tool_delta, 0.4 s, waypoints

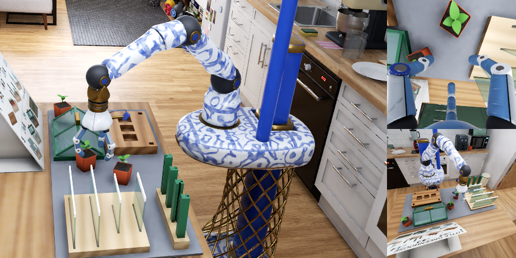R -203 873 1455, 1 100 1, -14 1 -99, 76, tips 0 -46 146, 40 23 146, -40 23 146. Base. Camera 1873, 5 46 88, 99 -12 0

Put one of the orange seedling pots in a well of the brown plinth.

R579464506500500507501t500500500i500500500m500500500 B500500500
